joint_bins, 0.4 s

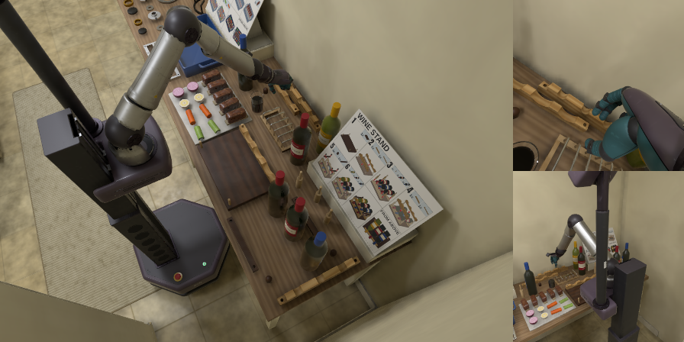R joints -16 51 -6 89 27 -4 -15, 681 129 182, 11 5 -99, 99 3 11, 39, tips 15 20 125, 24 74 126, 7 74 125, -10 40 66, -22 39 60. Torso joints 872. Base. Camera 165 -731 1255, 20 44 -87, 90 -45 -2

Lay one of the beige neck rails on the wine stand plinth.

108 182 90 57 145 141 146 103 128 128 128 128 128 128 128 128 128 128 128 128 128 128 128 128 128 128 128
